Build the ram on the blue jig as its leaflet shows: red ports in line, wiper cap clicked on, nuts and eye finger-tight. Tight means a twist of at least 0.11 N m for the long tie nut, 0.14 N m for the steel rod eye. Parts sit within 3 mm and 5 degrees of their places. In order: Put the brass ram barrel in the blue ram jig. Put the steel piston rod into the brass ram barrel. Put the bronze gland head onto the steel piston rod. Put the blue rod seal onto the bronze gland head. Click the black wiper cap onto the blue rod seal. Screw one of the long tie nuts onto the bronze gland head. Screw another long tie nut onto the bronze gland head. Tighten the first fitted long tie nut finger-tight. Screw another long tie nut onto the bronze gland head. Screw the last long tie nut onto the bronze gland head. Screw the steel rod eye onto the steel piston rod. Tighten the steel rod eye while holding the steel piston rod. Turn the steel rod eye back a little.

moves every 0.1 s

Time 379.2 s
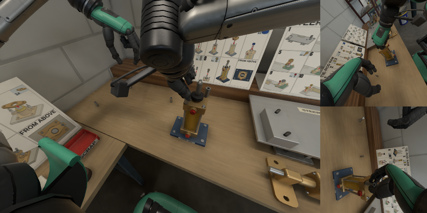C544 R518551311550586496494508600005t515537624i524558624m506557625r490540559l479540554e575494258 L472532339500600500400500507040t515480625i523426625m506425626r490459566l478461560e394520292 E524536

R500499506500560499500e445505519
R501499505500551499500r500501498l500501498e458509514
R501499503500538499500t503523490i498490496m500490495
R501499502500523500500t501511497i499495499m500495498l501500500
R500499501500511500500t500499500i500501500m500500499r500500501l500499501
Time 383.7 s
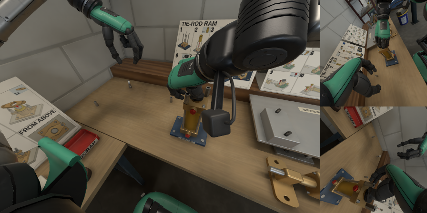C544 R518551310528586543410508543014t515532624i524561626m507562625r490540562l478539557e603507245 L472532339500600500400500506040t515480625i523426625m506425626r490459566l478461560e394520292 E524536

R503500501500473501500t500504500i500494499m500495500
R502500501499485501500t500505500i500498499m500501499
R501500501499499500500t500509497i499493498m499496498
R499500501499517500500t501519493i498488496m499490496r500500497l501501498
R497501501499534500500t502522491i497486495m499488495
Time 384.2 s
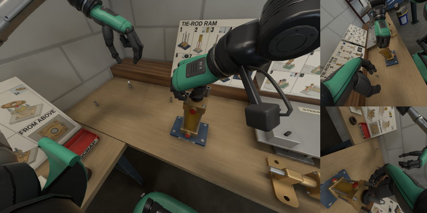C544 R518551310520586547404508527007t515536624i525558626m506559625r490540565l478539559e606511244 L472532339500600500400500506040t515480625i523426625m506425626r490459566l478461560e394520292 E524536

R496500502499548500500t502518493i497489496m500490496r500500497l501501497
R495500504500556500500t502520492i497489496m500490495r500500497
R496500505500560500500t502522491i497487495m500488494l501500498
R497500505501561500500t503525489i497486495m499488494r500500497l500500498
R498500505500562500500t503527488i496486494m499487494l500500498e436484526
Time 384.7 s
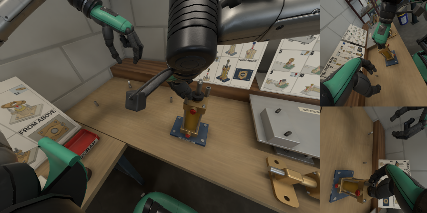C544 R518551311549587510466508594006t515536624i525556625m507558625r490540561l479540555e584497256 L472532339500600500400500507040t515480625i523426625m506425626r490459566l478461560e394520292 E524536

R499500506500562499500r500501497l500500498e438492522
R501500505500561499500r500501497l500501498e443501519
R501500504500555499500t502517494i499492497m499492496r500500499l500500499e453509516
R502499503499543500500t500503499i500498499m500498499r500499501l500500501e466510512
R501499501499529500500t500499500i500501500m500501500e478504505
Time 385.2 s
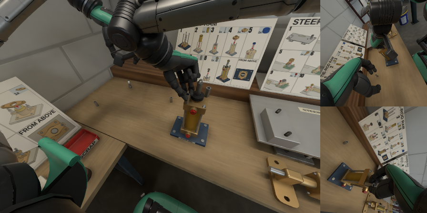C544 R518551312537586466559507581007t515535624i524557626m506559626r490540558l478540553e559498265 L472532339500600500400500506040t515480625i523426625m506425626r490459566l478461560e394520292 E524536

R500500500499514500500t500499500i500502500m500501500r500500501
Rt500499500i500502500m500502500r500500501
R500500499500500500500t500498500i500502500m500502499
Rt500497500i500503500m500503499
Ri500503500
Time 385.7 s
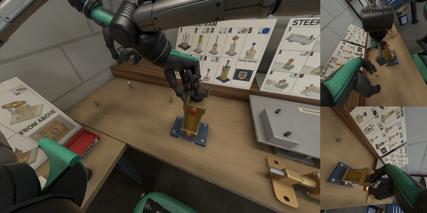C544 R518551312532586461568507573014t515532624i524561626m507562625r490540560l478540554e556498265 L472532339500600500400500507040t515480625i523426625m506425626r490459566l478461560e394520292 E524536

R499500499500492500500m500501500
R499500497500472500500m500499500
R499500495500453500500i500501500r500500502l500500501e534487487
R499500494500443500500l501498503e546489483
R500500493500440500500i499500500r500500502e555496480
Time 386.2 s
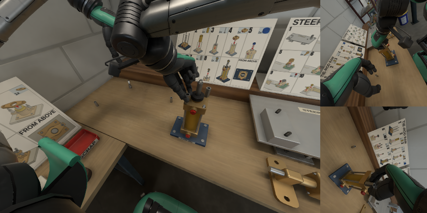C544 R518551311548586483520508598017t515531624i524563626m506563625r490540561l478540555e568494261 L472532339500600500400500506040t515480625i523426625m506425626r490459566l478461560e394520292 E524536

R501500494500439500500r500500502l501499503e561504477
R502500494500439500500r500500502
R503500495500439500500r500500502
R505500495500441501500t500504500i500495500m500496500r500500503l500500502
R506500497500444501500t500505500i500494500e548533472
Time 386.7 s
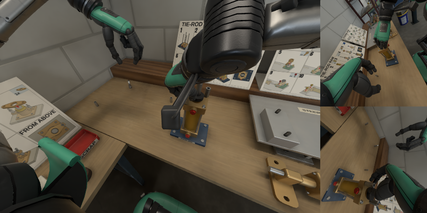C544 R518552310538586534424509564015t515532624i524562626m506561625r490540565l479539559e598503249 L472532339500600500400500506040t515480625i523426625m506425626r490459566l478461560e394520292 E524536

R505500499501453501500t500505500i500494499m500495500e535531478
R504500500500467501500t500501500i500497499m500499500e520523488
R502500500499487501500t501509497i499493498m499496498r500500499l500501499
R500500501499511501500t502519492i498489496m499492495r500500497l501500498
R498500501499531500500t503527488i497484494m499487494l501500497
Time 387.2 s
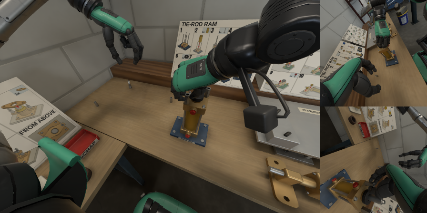C544 R518551310520586547404508528008t515536624i524559626m506558625r490540565l479539559e606511243 L472532339500600500400500506040t515480625i523426625m506425626r490459566l478461560e394520292 E524536

R496500502499546500500r500500497l501500497e469474521
R495500503500555500500i496484493m500489495r500500497e455471528
R495500505500560500500r500500497l500500498e444471531
R497499505500562500500m500490495r500500497l500500498e437475529
R498499505500562500500e435483526
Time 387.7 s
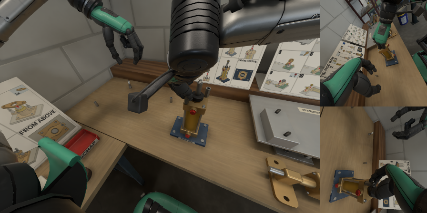C544 R518552311549587510465508593006t515536624i523559625m506557624r490540560l479539555e584498256 L472532339500600500400500507040t515480625i523426625m506425626r490459566l478461560e394520292 E524536

R499500506500562499500m499491495r500501497l500501498e438493523
R500499506500561499500e442501520
R501499505500555499500e452507516
R501499503500543499500r499501499l500501499e466509511
R501499502499529499500t502516494i499491497m500494497r500501499
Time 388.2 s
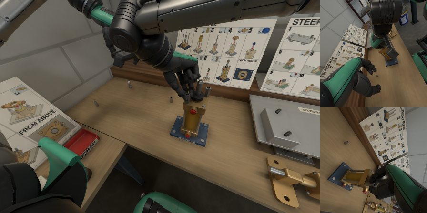C544 R518551312537586466557507582006t514536624i523559625m505557624r490541557l479540552e559498265 L472532339500600500400500506040t515480625i523426625m506425626r490459566l478461560e394520292 E524536

R501499501499515500500t501503499i500498499m500499499r500499500l500499500e487502503
R500499500500501500500t500499500i500501500m500501500r500499501l500499501
R498499498500483500500t500499500i499502500m500501500
R498499497500467500500t500499500i499502500m500502500
R498499495500453500500t500498500i500502500m500502500e535489487
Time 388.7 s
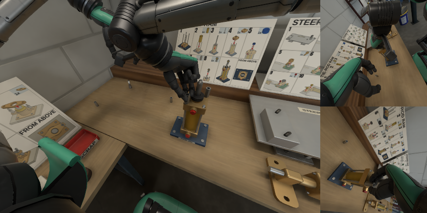C544 R518551312541586469549508587012t514534624i523561625m505560625r490540558l478540553e561497264 L472532339500600500400500507040t515480625i523426625m506425626r490459566l478461560e394520292 E524536

R499500494500445500500e546490482
R500500493500441500500e555497479
R502500494500440500500t501499500r500500501l501500501e561508477
R503500494500439500500m500501500r500500503l500500503e564520475
R504500495500440500500r500499504l500500503e562527472
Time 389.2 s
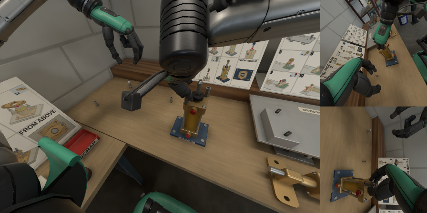C544 R518551311548586518451509587015t515532624i524563626m505561625r490540559l478540554e588497254 L472532339500600500400500506040t515480625i523426625m506425626r490459566l478461560e394520292 E524536

R505500496500443501500t500499500m501501500l500500503e556531470
R505500497500448501500t500503501i500496500m501498501r500500505l501499504
R504500499500459501500t500504501i500494500m501496501r500501504
R503500500500470501500t500505500i500494500m500495500
R502501501499483501500t500505499i500499499m500499499
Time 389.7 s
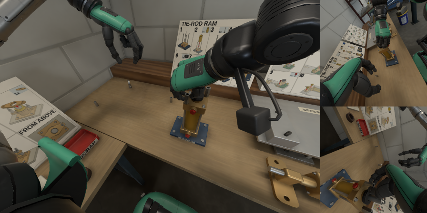C544 R518551310519586548403508524010t515533625i524559626m507559626r490540566l479539559e606511243 L472532339500600500400500506040t515480625i523426625m506425626r490459566l478461560e394520292 E524536

R501501501499496500500t501513495i499494497m499495497r500500499l500500499
R499501501499514500500t502523491i498488495m499490495r500500497l500500498
R497500501499530500500t503529487i497484494m499487494l501500497
R496500501500545500500t503519493i497488496m500492497r500500497
R495500502500554500500t503522491i497487495m500492496r500500497l501501497
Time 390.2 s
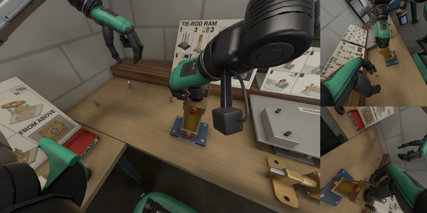C544 R518551310532586539415508552006t514536624i524559625m506557625r490540563l479539557e601506246 L472532339500600500400500507040t515480625i523426625m506425626r490459566l478461560e394520292 E524536

R495499504500559500500t504525490i497486495m500490496r500500497
R496499505500561500500t504528488i497485494m499489495r500500497l500500498
R497499505501562500500r500500497l500500498e436482527
R498500505501562500500t505528488l500500498e437489523
R500499506500561499500r499501498l500501498e441498520
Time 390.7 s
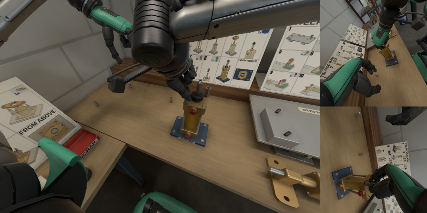C544 R518552311549587492503508600006t514536624i525558625m506556625r491540558l479540553e573496260 L472532339500600500400500507040t515480625i523426625m506425626r490459566l478461560e394520292 E524536

R501499505500557499500e449506517
R501499504500546499500e464510512
R501499503500533499500t503520492i497489496m500493496e475507507
R500499501500518500500t501506498i499497499m500498499
R499499500500505500500t500499500i500501500m500501500
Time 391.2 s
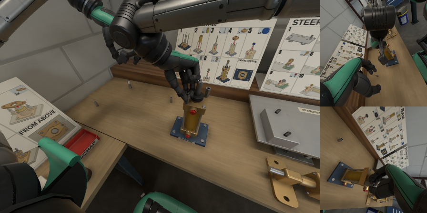C544 R518551312533586462566508574007t514535624i524559625m506557625r490541557l479540552e557499266 L472532339500600500400500507040t515480625i523426625m506425626r490459566l478461560e394520292 E524536

R498499499500487500500t500499500i500501500m500501500e505493496
R498500498500470500500t500498500i500501500m500501500
R498500496500455500500t500498500i500502500m500502500
R498499494500446500500t500497500i500503500m500503500e544491484
R500499493501442500500m500503499e553496480
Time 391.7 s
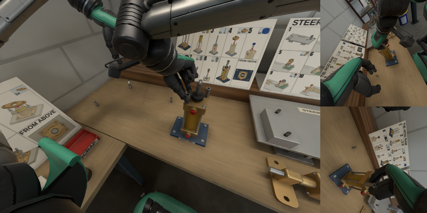C544 R518552311549586485517508598014t514532625i524562625m506561625r490541557l479540552e568495261 L472532339500600500400500507040t515480625i523426625m506425626r490459566l478461560e394520292 E524536

R502499493501440500500i500501500m500501500r500500501l500499501e560505477
R503500494500439500500m500501500r500500504l500500503e564517475
R504500495500440500500t501500500l500499503e563526472
R505501496500443500500r500500506l501499505e555531472
R505500497500447501500t501503500i499497500m501498500r500500506l501499505
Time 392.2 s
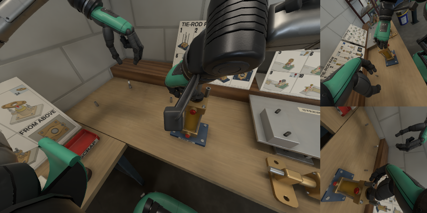C544 R518552310538586535423509563017t515531625i524563626m506563625r490540562l478539556e598503248 L472532339500600500400500506040t515480625i523426625m506425626r490459566l478461560e394520292 E524536

R504499499500457501500t500506500i499494500m501496500
R504501500500467501500m500496500
R503501501499481501500t500501500i500494500m500495500
Rt500506498i500497499m500498499
R500501501499511500500t501517494i498492497m500494497r500500498l500501498
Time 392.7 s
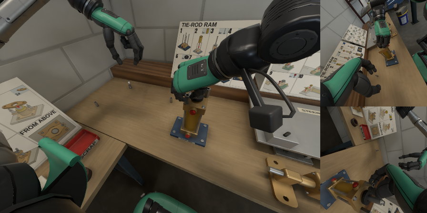C544 R518551310515586549402507519010t515533625i524558626m506558626r490540566l479539559e607513243 L472533339500600500400500507040t515480625i523426625m506425626r490459566l478461560e394520292 E524536

R498501501499527500500t503527489i497488494m499490494r500500497l501500497
R496500502499542500500t503528488i497485494m499488494r500500497l501500497
R495500503499553500500r500500497l501500497
R496500505500559500500r500500497
R497500506501561500500r500500497l500500498
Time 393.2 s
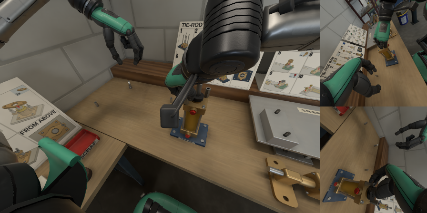C544 R518552311544586524440509580006t515536624i524556625m506558625r490540561l479539555e592501252 L472532339500600500400500507040t515480625i523426625m506425626r490459566l478461560e394520292 E524536

R499499506501562500500t503524490i498490496m499490495r500500497l500500498e437480526
R500500506500562500500t504527488i497489495m499488494l500501498e437487522
R501500506500561500500r500501497l500501498
R502499505500558500500t502519493i498492497m500492497r500501498
R503499504500548499500t501507498i500497499m500497499r500500501l500499500
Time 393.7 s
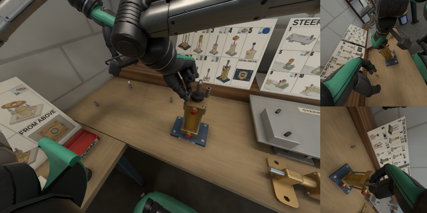C544 R518551311542586473541508591006t515536624i523557625m506558625r490541557l479540552e563497264 L472532339500600500400500506040t515480625i523426625m506425626r490459566l478461560e394520292 E524536

R503499502500534499500t500499500i501500500m500500499l500499501e473504506
R502499500500519500500t500499500i501501500m500501500
R501499499t500499500i500502500m500502500
Rt500498500i500502500m500502500
Rt500497500i500503500m500503500
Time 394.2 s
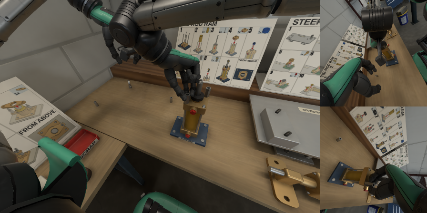C544 R518551312532586461569508572012t515534624i524559625m506561625r490540559l478539553e556498265 L472532339500600500400500507040t515480625i523426625m506425626r490459566l478461560e394520292 E524536

R500500499500497500500m500502500
R499501498500480500500
R499501497500459500500e528489490
R499500495501445500500r500500502l501500502
R500499493501441500500i500501500m500499500r500500504l501499503e551492481
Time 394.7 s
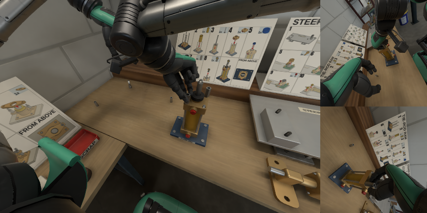C544 R518552311547586479527508596016t515531624i524562625m506563625r490540560l479539553e566495262 L472532339500600500400500506040t515480625i523426625m506425626r490459566l478461560e394520292 E524536

R500500493501439500500r500500504l500500504e557500478
R502500494500439500500r500500504l500500503e563510475
R503500495500439500500r500500502l500500503e565522473
R504499495500440500500t500502500i499498500m500499500r500500502e561529471
R505500496500443500500t500505500i499495500m500496500e553535472
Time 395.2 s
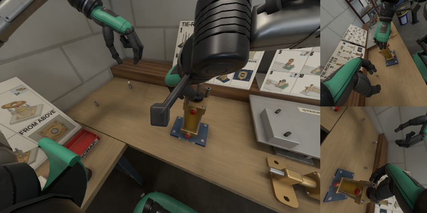C544 R518552310541586531429509570015t515532624i524562625m506562625r490540565l479539559e595502250 L472532339500600500400500507040t515480625i523426625m506425626r490459566l478461560e394520292 E524536

R505500497500448501500e540534476
R504501499500461501500t500505500i500499500m500501500
R503499501500477501500t500501500i500499500m500499500
R500500501500501501500t501512496i499493498m500494498r500500499
R498500502499523501500t502524490i498486495m499487495r500500497l501501498
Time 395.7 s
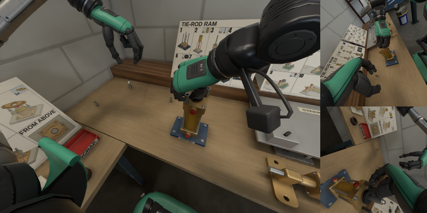C544 R518552310519586548403508524008t516536624i524559626m506560625r490540565l479539559e606512243 L472532339500600500400500506040t515480625i523426625m506425626r490459566l478461560e394520292 E524536

R496500502499542500500t502529486i497484493m499485492
R495500504499553500500t502527487i497486494m499486493r500500497l501500497
R495500505500559500500t502529486i497484493m500485492r500500497l500500498
R497499506501561500500t503532484i497483493m500484492l500500498
R498499506501561500500r500500497l500500498
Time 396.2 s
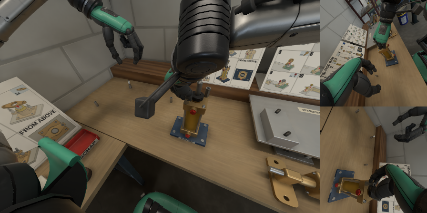C544 R518552311548586515458508590005t516537624i525556625m506559625r490540561l479539555e586498255 L472532339500600500400500507040t515480625i523426625m506425626r490459566l478461560e394520292 E524536

R499500506500561500500i496485494l500501498e439489523
R501500506500561500500r500501497l500501498e440496520
R502499506500559499500e448505517
R502499504499548499500l500501498e462510513
R502500503499534500500t502527488i497488495m499487494e474506507
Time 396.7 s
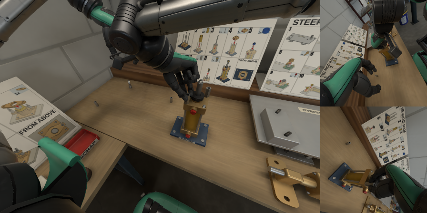C544 R518551312539586467554508584005t516537624i524556625m506559625r491541557l479541552e560498265 L472532339500600500400500506040t515480625i523426625m506425626r490459566l478461560e394520292 E524536

R502499501500519500500t500511496i499495498m500495498l501500500
Rt500499500i500501500m500501500r500500501l500499501
R500500498500490499500t500499500i500501500m500501500
R499500497500473500500t500499500i500501500m500501500
R498500496500457500500t500499500i500502500m500502500e531488488
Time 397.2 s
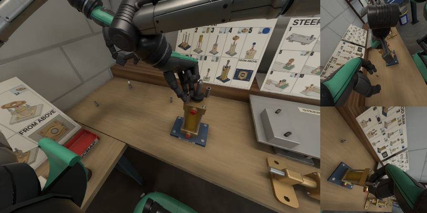C544 R518552312539586467554508584010t517535624i524559625m506560625r491541558l478540553e560497264 L472532339500600500400500507040t515480625i523426625m506425626r490459566l478461560e394520292 E524536

R499500494500447500500t500497500i500504500m500504500e542489484
R500499493500441500500m500502500e552495481
R501499494500439500500t499498499i500501500e560504478
R502500494500439500500i500501500r500500502l500500502e564514475
R503501494500439500500t499499500r500499504l501499504e565524472
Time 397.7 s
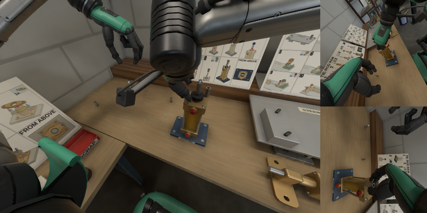C544 R518552311550586514460509591016t516532624i524562625m507563625r491541559l478540553e585497255 L472532339500600500400500507040t515480625i523426625m506425626r490459566l478461560e394520292 E524536

R504500495500441501500i499501500r500499504l500499502e558530471
R505500496500445501500i499499500m500499500r499500506l501499505e548533473
R504500498501454501500t499504500i500495500m500495500e535531479
R503499500501464501500i500495500m500495500l500500503
R502500500500477501500t500504500i500500499m500499500r500500501
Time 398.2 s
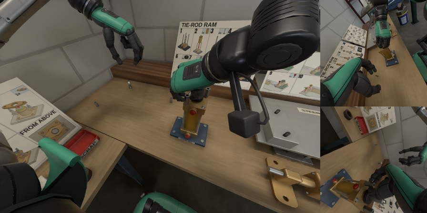C544 R518552310521586547404508528011t515534624i524560626m507560626r490541566l479539559e606511244 L472533339500600500400500507040t515480625i523426625m506425626r490459566l478461560e394520292 E524536

R502500500499489501500t500504500
R500500500499506501500t501508498i499494499m499494498r500500499
R497500501499523500500t502520492i498487497m499487494r500500497l501501498
R495500502500540500500t503530485i497481493m499481490
R495500503500551500500t503530485r500500497l501501497
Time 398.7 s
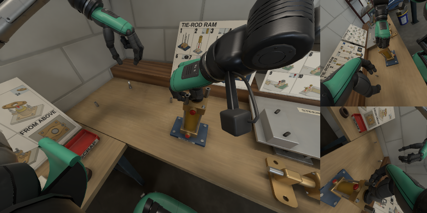C544 R518552311529586541412508546006t516537624i524557625m508558625r490540564l479540558e603508246 L472532339500600500400500507040t515480625i523426625m506425626r490459566l478461560e394520292 E524536

R496500504500557500500r500500497
R496500504500560500500t503531484i496487494r500500497l500500498
R497500504500562500500t504532484i496488495m495484492r500500497l500500498e436479528
R498500505500562500500l500500498e436486524
R500499505500561499500r500501497l500501498e440496521
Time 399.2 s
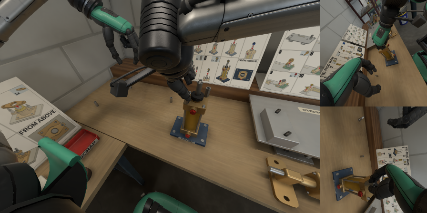C544 R518552311550587496495508600005t516536624i525556624m508558625r490540560l479540554e575496259 L472532339500600500400500506040t515480625i523426625m506425626r490459566l478461560e394520292 E524536

R501499505499559499500e447504518
R501500504499550499500i496487494r500501498l500501498
R501499503500537499500t503528487i496488495m498485492
R501499501500523500500t501513495i499494498m499493497e482503504
Rt501500500i501500500m501500500r500500501l500500501
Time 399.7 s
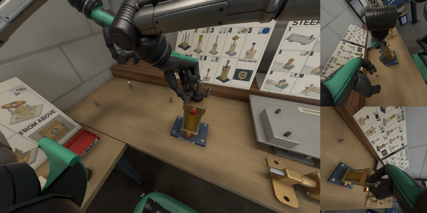C544 R518552312533586462566507575006t515536624i524557625m507558625r490542557l478541552e557499266 L472532339500600500400500507040t515480625i523426625m506425626r490459566l478461560e394520292 E524536

R499499499500493500500t500499500i501501500m500501500
R498500497500476500500t500499500i500502500m500502500
R498500496500461500500t500499500i500502500e527489490
R499500495500449500500t500497500i500503500m500503500e540489485
R499499494500443500500e550494482
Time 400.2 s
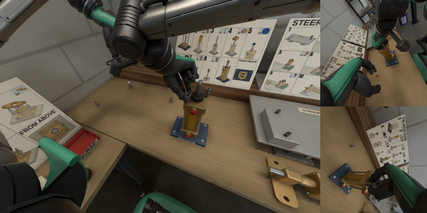C544 R518552312547586481525508596013t516533624i525560625m507561626r490541558l478541553e566495262 L472532339500600500400500507040t515480625i523426625m506425626r490459566l478461560e394520292 E524536

R501499493500440500500t500498499e558503479
R502500494500439500500t500499500i500501500r500500502l501499502e562512476
R504500494500439500500r500500504l501499503e565522472
R504500495500441500500t499500501m499500500l500500503e560529471
R505500496500444501500i499501500r500500503l500500503e550532472
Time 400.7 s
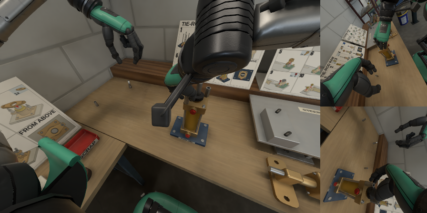C544 R518551310541586531429509570017t516531624i525562625m507563626r490541562l478540556e596501249 L472532339500600500400500506040t515480625i523426625m506425626r490459566l478461560e394520292 E524536

R505500498500452501500t499504500i499496500m499494499r500499504l500499504
R504499500501462501500t500505500r500499504
R502500500500475501500t500505500i500496500m500495500
R502501501499487501500t500502500i500502500m500501500
R501500501499503501500t501512496i499495498m500495497r500500499l501500499
